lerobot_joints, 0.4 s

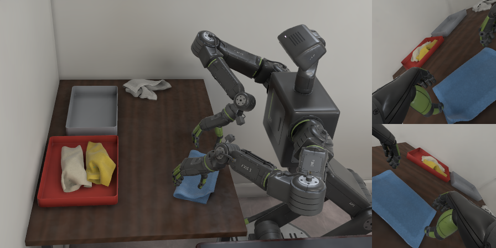R joints 113 15 -105 139 -117 93 -45, 339 -19 870, 11 7 -99, 99 -14 10, 53, tips 15 13 125, 21 81 126, 4 81 125, -13 81 122, -27 83 109. L joints 117 67 -119 130 70 -45 47, 424 182 868, 3 -12 -99, -89 45 -9, 54, tips 15 -12 124, 21 -81 125, 4 -81 125, -13 -82 121, -27 -84 110. Torso joints 286. Base. Camera 633 1393 1935, -12 -82 -56, -99 11 6
{"right_j1.pos": 112.5, "right_j2.pos": 14.8, "right_j3.pos": -104.8, "right_j4.pos": 138.9, "right_j5.pos": -116.9, "right_j6.pos": 93.4, "right_j7.pos": -45.0, "right_grip.pos": 55, "right_thumb_x.pos": 14.5, "right_thumb_y.pos": 13.0, "right_thumb_z.pos": 124.7, "right_index_x.pos": 21.1, "right_index_y.pos": 80.6, "right_index_z.pos": 125.6, "right_middle_x.pos": 3.9, "right_middle_y.pos": 80.9, "right_middle_z.pos": 125.3, "right_ring_x.pos": -12.6, "right_ring_y.pos": 81.2, "right_ring_z.pos": 121.6, "right_little_x.pos": -27.1, "right_little_y.pos": 83.1, "right_little_z.pos": 109.3, "left_j1.pos": 116.8, "left_j2.pos": 67.3, "left_j3.pos": -118.8, "left_j4.pos": 130.2, "left_j5.pos": 69.7, "left_j6.pos": -44.5, "left_j7.pos": 47.0, "left_grip.pos": 56, "left_thumb_x.pos": 14.8, "left_thumb_y.pos": -12.5, "left_thumb_z.pos": 124.2, "left_index_x.pos": 21.2, "left_index_y.pos": -81.1, "left_index_z.pos": 125.1, "left_middle_x.pos": 3.7, "left_middle_y.pos": -81.3, "left_middle_z.pos": 125.0, "left_ring_x.pos": -12.5, "left_ring_y.pos": -81.7, "left_ring_z.pos": 121.4, "left_little_x.pos": -27.4, "left_little_y.pos": -84.3, "left_little_z.pos": 109.5, "t1.pos": 285.6, "forward.pos": 0.0, "left.pos": 0.0, "turn_left.pos": 0.0}

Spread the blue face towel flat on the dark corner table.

{"right_j1.pos": 116.3, "right_j2.pos": 23.7, "right_j3.pos": -101.5, "right_j4.pos": 141.4, "right_j5.pos": -113.0, "right_j6.pos": 86.5, "right_j7.pos": -61.3, "right_grip.pos": 66, "right_thumb_x.pos": 15.5, "right_thumb_y.pos": 7.4, "right_thumb_z.pos": 124.7, "right_index_x.pos": 21.1, "right_index_y.pos": 85.5, "right_index_z.pos": 125.6, "right_middle_x.pos": 3.9, "right_middle_y.pos": 85.8, "right_middle_z.pos": 125.3, "right_ring_x.pos": -12.6, "right_ring_y.pos": 86.6, "right_ring_z.pos": 121.7, "right_little_x.pos": -27.3, "right_little_y.pos": 88.2, "right_little_z.pos": 109.3, "left_j1.pos": 121.0, "left_j2.pos": 67.2, "left_j3.pos": -116.9, "left_j4.pos": 126.1, "left_j5.pos": 83.0, "left_j6.pos": -48.8, "left_j7.pos": 33.0, "left_grip.pos": 66, "left_thumb_x.pos": 14.7, "left_thumb_y.pos": -7.0, "left_thumb_z.pos": 124.2, "left_index_x.pos": 21.2, "left_index_y.pos": -86.4, "left_index_z.pos": 125.1, "left_middle_x.pos": 3.7, "left_middle_y.pos": -86.5, "left_middle_z.pos": 125.0, "left_ring_x.pos": -12.5, "left_ring_y.pos": -85.7, "left_ring_z.pos": 121.4, "left_little_x.pos": -27.4, "left_little_y.pos": -88.3, "left_little_z.pos": 109.5, "t1.pos": 285.6, "forward.pos": -0.1, "left.pos": 0.0, "turn_left.pos": 0.0}
